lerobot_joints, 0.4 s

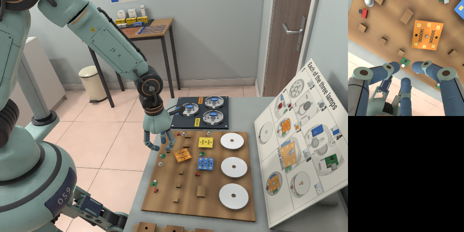R joints -25 25 119 -7 29 114, 363 177 64, -1 0 -100, 11 -99 0, 24, tips 0 -20 147, 17 10 147, -18 10 146. Torso joints 264. Base. Camera 592 -345 617, -24 75 -61, 97 20 -14
{"j1.pos": -24.7, "j2.pos": 25.2, "j3.pos": 119.0, "j4.pos": -7.4, "j5.pos": 28.7, "j6.pos": 114.4, "grip.pos": 17, "thumb_x.pos": 0.0, "thumb_y.pos": -20.1, "thumb_z.pos": 146.5, "index_x.pos": 17.5, "index_y.pos": 10.2, "index_z.pos": 146.7, "middle_x.pos": -17.5, "middle_y.pos": 9.7, "middle_z.pos": 146.3, "t1.pos": 264.2, "forward.pos": 0.0, "left.pos": 0.0, "turn_left.pos": 0.0}

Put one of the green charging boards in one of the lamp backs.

{"j1.pos": -24.4, "j2.pos": 27.6, "j3.pos": 119.4, "j4.pos": -8.1, "j5.pos": 25.8, "j6.pos": 115.5, "grip.pos": 17, "thumb_x.pos": 0.0, "thumb_y.pos": -20.2, "thumb_z.pos": 146.5, "index_x.pos": 17.3, "index_y.pos": 10.1, "index_z.pos": 146.4, "middle_x.pos": -17.9, "middle_y.pos": 9.8, "middle_z.pos": 146.4, "t1.pos": 264.2, "forward.pos": 0.0, "left.pos": 0.1, "turn_left.pos": 0.0}
